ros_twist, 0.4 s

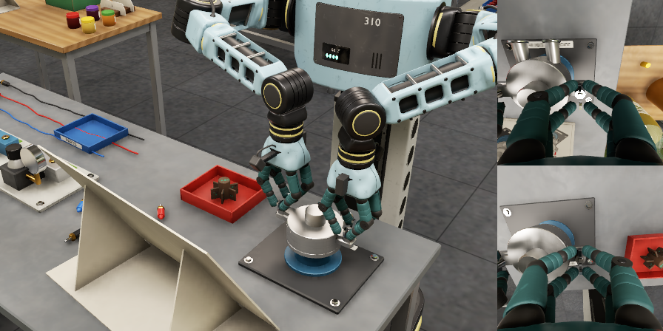R 478 11 121, 0 0 -100, -20 -98 0, 6, tips 18 -12 131, 19 10 131, -19 10 131, -19 -10 131. L 499 149 121, 0 0 -100, 16 99 0, 5, tips 19 11 131, 19 -10 131, -19 -13 131, -19 13 131. Base. Camera 1302 406 756, -74 -42 -52, -49 87 -1

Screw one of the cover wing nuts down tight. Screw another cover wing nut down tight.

right_twist: {linear: {x: -0.001, y: -0.001, z: -0.001}, angular: {x: 0.00, y: 0.00, z: -0.15}}
right_gripper: {position: 0.000}
right_thumb: {thumb_x: 0.000, thumb_y: 0.016, thumb_z: -0.004}
right_index: {index_x: 0.000, index_y: -0.023, index_z: -0.010}
right_middle: {middle_x: 0.000, middle_y: -0.017, middle_z: -0.009}
right_ring: {ring_x: 0.000, ring_y: 0.020, ring_z: -0.012}
left_twist: {linear: {x: 0.000, y: 0.000, z: 0.001}, angular: {x: 0.00, y: 0.00, z: -0.13}}
left_gripper: {position: 0.000}
left_thumb: {thumb_x: -0.001, thumb_y: -0.006, thumb_z: 0.000}
left_index: {index_x: 0.000, index_y: 0.000, index_z: -0.001}
left_middle: {middle_x: 0.000, middle_y: 0.005, middle_z: 0.000}
left_ring: {ring_x: 0.000, ring_y: 0.004, ring_z: 0.000}
cmd_vel: {linear: {x: 0.000, y: 0.000}, angular: {z: 0.000}}
